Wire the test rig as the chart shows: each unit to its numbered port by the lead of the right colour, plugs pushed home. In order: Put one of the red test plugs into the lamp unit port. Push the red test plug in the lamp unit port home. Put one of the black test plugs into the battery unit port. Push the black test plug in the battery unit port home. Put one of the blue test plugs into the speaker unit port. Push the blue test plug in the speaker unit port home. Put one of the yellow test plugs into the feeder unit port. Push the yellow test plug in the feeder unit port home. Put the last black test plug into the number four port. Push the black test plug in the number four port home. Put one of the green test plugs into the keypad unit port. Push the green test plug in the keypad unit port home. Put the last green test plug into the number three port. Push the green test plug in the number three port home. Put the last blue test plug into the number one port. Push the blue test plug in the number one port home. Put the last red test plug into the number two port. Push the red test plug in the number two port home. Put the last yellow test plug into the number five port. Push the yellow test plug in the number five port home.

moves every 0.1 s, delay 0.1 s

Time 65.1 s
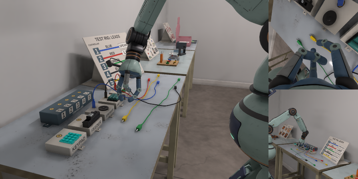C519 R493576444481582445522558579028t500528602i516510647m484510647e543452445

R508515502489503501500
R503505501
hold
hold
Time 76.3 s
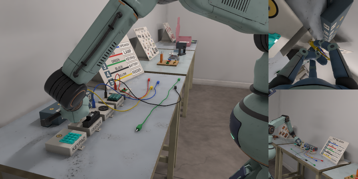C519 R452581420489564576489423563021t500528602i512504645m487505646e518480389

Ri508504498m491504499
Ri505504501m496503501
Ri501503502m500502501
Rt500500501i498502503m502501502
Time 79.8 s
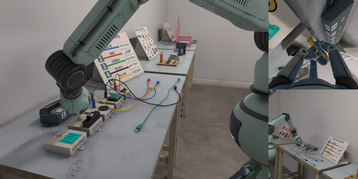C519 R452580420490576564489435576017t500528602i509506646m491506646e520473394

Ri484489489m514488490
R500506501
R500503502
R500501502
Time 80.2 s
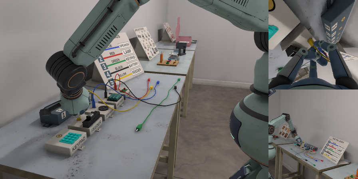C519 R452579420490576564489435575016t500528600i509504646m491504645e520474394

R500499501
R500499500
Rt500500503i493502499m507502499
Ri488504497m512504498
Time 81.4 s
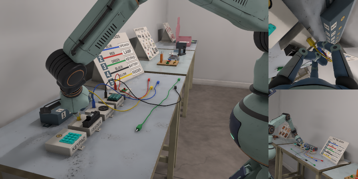C519 R452579421491577563489436576029t500528601i513515646m487516646e520473394

Ri502495500m497495500
Ri499495500m500495500
Rm501497500
hold
hold
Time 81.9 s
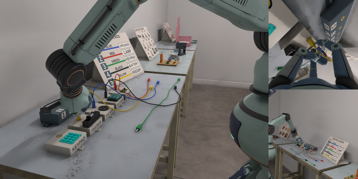C519 R452579421491577563489436576029t500528602i517510647m483510647e520473394

R501488495
R502476490500499499500
R502465487501494494500
R503461489502488489500
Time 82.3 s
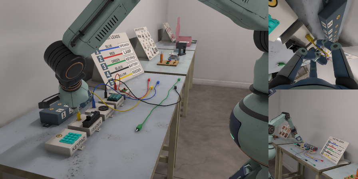C519 R452572418491577563486436576028t500528602i517510647m483510647e522469394

R510460499503482483500
R519465511504478479500
R527479525503478479500
R533493535503480480500
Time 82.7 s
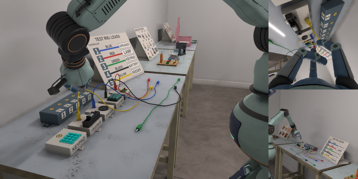C519 R458556419492576564450441564028t500528602i517510647m483510647e529458394

R535500540503481480500
R536501541503481480500
R537501540502481481500
R537502539502481481500
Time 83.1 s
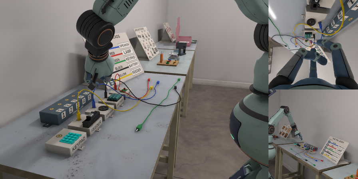C519 R474556436495576565419459542028t500528602i517510647m483510647e536448402

R537502538502481481500
R537503538502481480500
R538504538502481480500
R539504537501481481500
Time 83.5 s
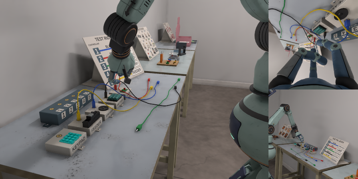C519 R491557453498575566402485514028t500528602i517510647m483510647e543441410

R539504537501481481500
R539505537501481480500
R539505537501481480500
R539505537501481481500
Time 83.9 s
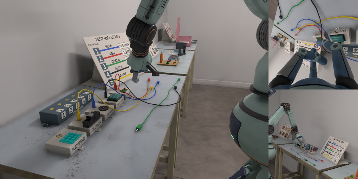C519 R508559469501575566402514485028t500528602i517510647m483510647e549437418

R540505537501481481500
R539504537501481480500
R539504537501481480500
R539505537501481481500
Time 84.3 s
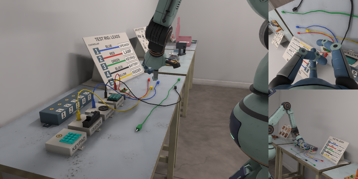C519 R525561485503575566419540458028t500528602i517510647m483510647e554435427

R539508536500481480500
R538512535500481480500
R534516532500482481500
R530521528500483482500
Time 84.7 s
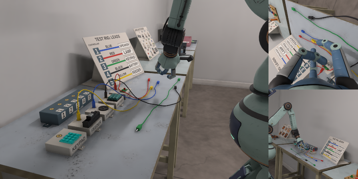C519 R542565500505574567449559438028t500528602i517510647m483510647e558436437

R526526524500484483500
R523529522500485484500
R520527519500487486500
R516522515500490489500
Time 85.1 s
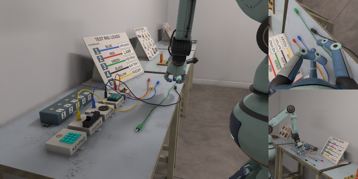C519 R553577510508574567481567429028t500528602i517510647m483510647e556444450

R509512508500494494500
hold
hold
hold
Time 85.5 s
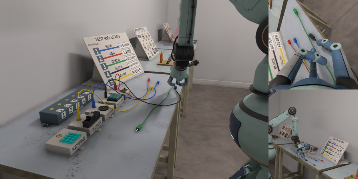C519 R556581513508573568492568427028t500528602i517510647m483510647e555450457

R503506509495500501500
R506511518490500501500
R506512517491500501500
R503512510495500501500
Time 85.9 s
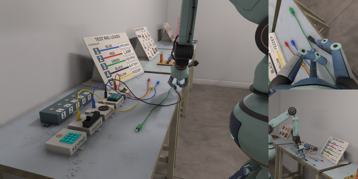C519 R558584517508579561491561422028t500528602i517510647m483510647e558450460

R501511504
R499510502499500500500
R497506505
R496502507
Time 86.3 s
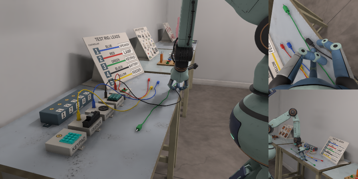C519 R558589519507581558491559420028t500528602i517510647m483510647e559454464

R497500508
R498500509
R500500510
R502500509
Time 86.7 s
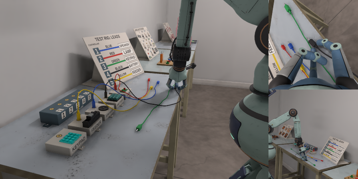C519 R557589523507581558490559420028t500528602i517510647m484509647e559455465

R501500505
R500500502m499501499
hold
Rm499501500
hold
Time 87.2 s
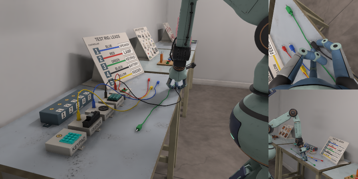C519 R557589525507581558490559420029t500528602i517509647m483510646e560455466

Rm500500501
Rm501499500
Rm502499501
hold
Rm500499500
Rm499500499
Ri492495500m508495499
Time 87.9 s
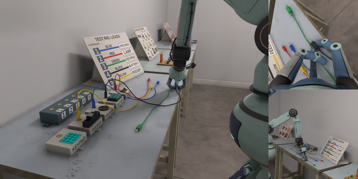C519 R557589525507581558490559420027t500528602i517510647m484509647e560455466

Ri488493497m513493496
R500499500i487493495m513493495
Ri484492492m516493492
Ri484494492m516495492
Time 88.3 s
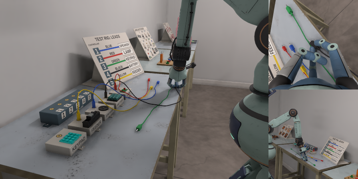C519 R557589525507581558490559420019t500528602i512504647m489503646e560455466

Ri484496492m516497492
Rt500500499i484498493m515499493
hold
Rt500500499
hold
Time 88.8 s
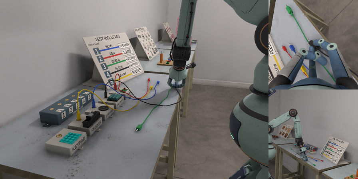C519 R557589525507581558490559420018t500528601i512502646m490501645e560455466

hold
R497487500
R494475499498501501500
R487473497495502503500
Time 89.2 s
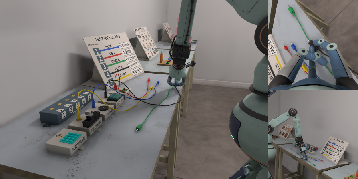C519 R556585525507581558490558419018t500528601i512502646m489501645e560453465

R479477495492504504500
R474479495491504505500
R475482495492504505500
R478484496492504505500
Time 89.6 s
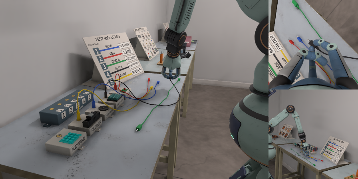C519 R547575523504587549482549414018t500528601i512502646m490501645e563445457

R479484496492504505500
R479484495492503505500
R475483492491504505500
R471482489489505506500
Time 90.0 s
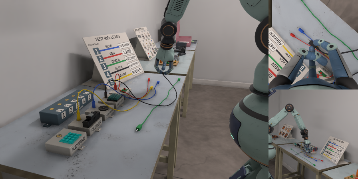C519 R538568521501592539474537411018t500528601i512502646m490501645e564441453

R468481484487506507500
R466481478486506509500
R467484471485507509500
R469488465484507509500
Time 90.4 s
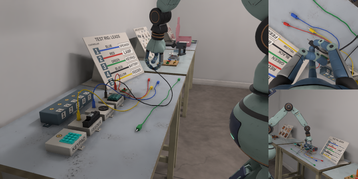C519 R523560513492597522463517409018t500528601i512502646m490501645e564439449

R470491462484507509500
R472494458484507509500
R474496455484507509500
R475498455484507509500
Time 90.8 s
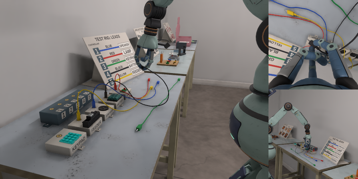C519 R510557495481598501453492412018t500528601i512502646m490501645e563437445

R473498458484507509500
R470499463484507509500
R467500468484507509500
R463500474485508509500
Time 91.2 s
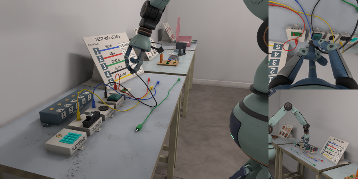C519 R497555478467593483447467422018t500528601i512502646m490501645e561437443

R460501481485508509500
R456502487484507509500
R453503492484507509500
R451503497485507509500
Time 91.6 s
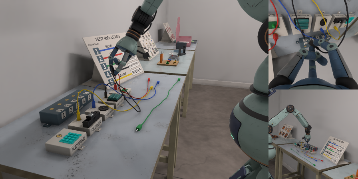C519 R478555470453582468445445438018t500528601i512502646m490501645e554443446

R449504500484508510500
R448504501484508510500
R451506501485507509500
R456511501487506508500
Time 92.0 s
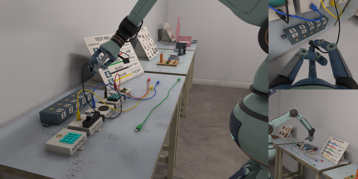C519 R455555470439567458448426458018t500528601i512502646m490501645e544456452

R463518500490505506500
R473525500
R482529500498502501500
R487529500
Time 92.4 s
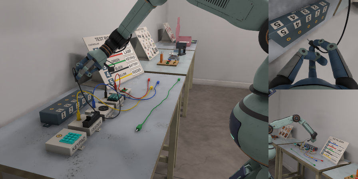C519 R440563471432557454452418469018t500528601i512502646m490501645e536472456

R491522500
R496511500
R500503500
hold
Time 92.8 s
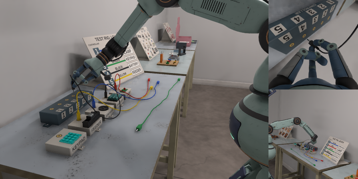C519 R437570471432557454451418470018t500528601i512502646m490501645e533481458

hold
R499505499499500500500
R499509499499500501500
R499510499
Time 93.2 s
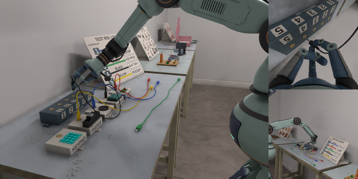C519 R437572470432557454452418471018t500528601i512502646m490501645e532481458

R500508500
R500508500
R501508500
R501508500
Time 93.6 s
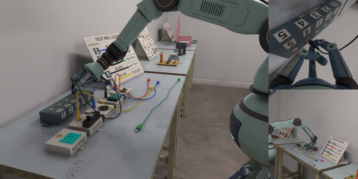C519 R436575470431556454452417471018t500528601i512502646m490501645e532484458

R501508500
R500507500
hold
hold
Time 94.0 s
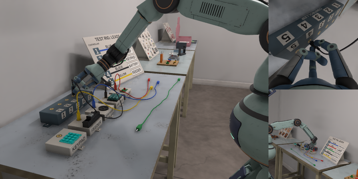C519 R437577471431556454452417471018t500528601i512504647m489503646e532486459

hold
Rt500500502i509505500m492505500
Ri508505499m492505499
Ri508504499m492504499
Rt500500498i506503500m492504500
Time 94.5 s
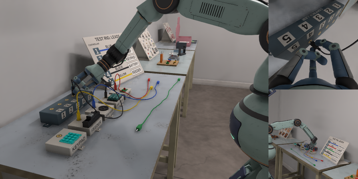C519 R437578470431556454452417471025t500528603i516507646m485506645e531486459

Ri501502500m497503501
Ri499501501m500502502
Ri498501501m502501502
hold
Rt500500501m502500500
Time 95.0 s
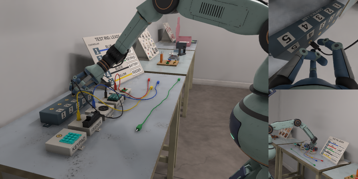C519 R437578470431556454452417471032t500528600i519511647m481511647e531486459

Ri499500500
Rt500500502
hold
R500499500500500499500
R499495499504499494500
R498490498509499488500
R498488498512499486500
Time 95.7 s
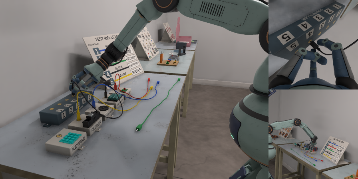C519 R437576470435562455448421467031t500528603i518511647m482511647e531485458

R498489499512499486500
R498493500507499491500
R499497500
hold
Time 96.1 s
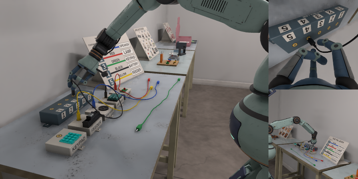C519 R436573470447576464437435457031t500528603i518511647m482511647e530478452

hold
Ri492495500m508495500
Ri490494499m510494499
Ri489494498m511494498
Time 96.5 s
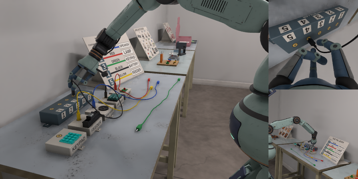C519 R436573470447576464437436457025t500528603i515509647m485509647e530478452

Ri491495497m509495497
Ri490494496m510494496
Ri486493493m514493493
Ri484494492m515493492
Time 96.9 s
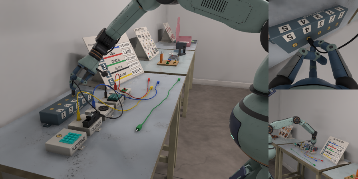C519 R436573470447576464437435457016t500528603i509504647m491504647e530478452

Rt500500498i482495490m518494490
Ri480496489m520496489
Rt500500498i479498488m521498488
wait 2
R500504500
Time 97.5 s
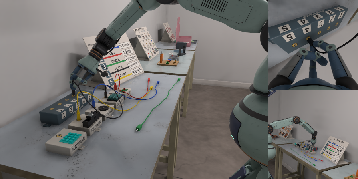C519 R436573470447576463437435457015t500528600i508503646m491503646e530478452

R500507500
R500509500
R500511500
R500513500t500500502i492494496m509494496
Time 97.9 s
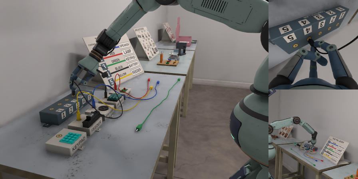C519 R436574470446576463437435457017t500528600i508506646m491506646e530479453

R500514499t500500499i489490493m513490493
R500511499501500499500t500500499i487487491m513488492
Ri486486490m514487491
R499506499i486485489m514486490
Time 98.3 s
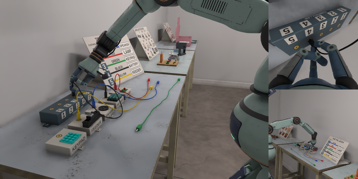C519 R436575470446576464437435457017t500528600i509506646m491506647e530480453

R499504499t500500501m514486489
R499501499
R500500500
R501500500
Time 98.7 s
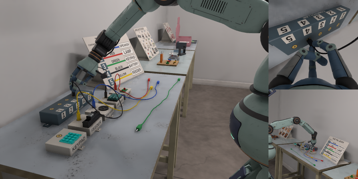C519 R435575469447576464437435457015t500528601i508500645m490500645e530480452

R501501501
hold
Ri492507499m511506498
Rt500500499i506508501m498508499
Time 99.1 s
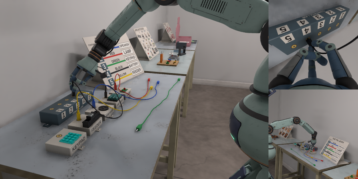C519 R435574469447577464437436457015t500528601i508498645m490499645e530479452

Ri507507500m493507500
Ri510502499m490501499
Rt500500501i511502500m489500499
Ri505502501m496502501
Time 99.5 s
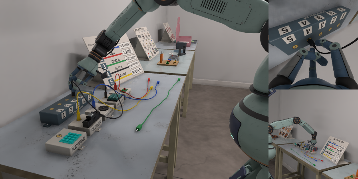C519 R436575470447577464437436457026t500528600i517505645m483505645e530480452

Rt500500502i499503501m501503501
Rm503503502
Ri497502501m503502501
hold
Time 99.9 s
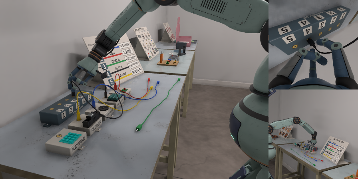C519 R436575470447577464437436457030t500528602i518509646m482508646e530479452

hold
R504488503
R509475506499501499500
R511465507493508495500
R511461506486515490500
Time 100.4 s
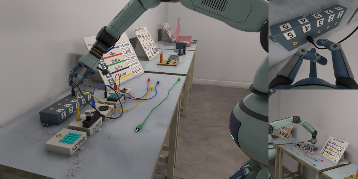C519 R437569471447577464436436458029t500528602i517510647m483509647e531475452

R515462503482520486500
R521469498480523484500
R530481490480524484500
R538492483480524483500
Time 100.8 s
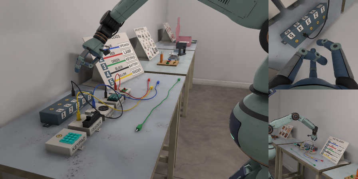C519 R444554472450577460418443494029t500528602i517510647m483509647e537465452

R542498480480523482500
R544500479480523482500
R544500478481523481500
R544501478482523480500
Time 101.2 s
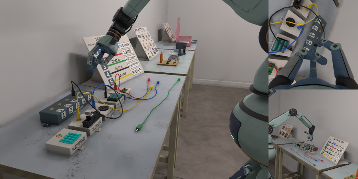C519 R462552463454576455413470539028t500528602i517510647m483509647e545453448

R543503477482523480500
R541506476482523480500
R539510474482524479500
R536514472483523479500
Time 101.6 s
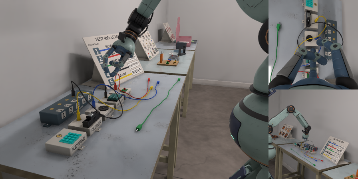C519 R481553453459576449430509571029t500528602i517510647m483509647e552444444

R533518471484523478500
R532522470484523478500
R529526471485523478500
R526530475486522478500
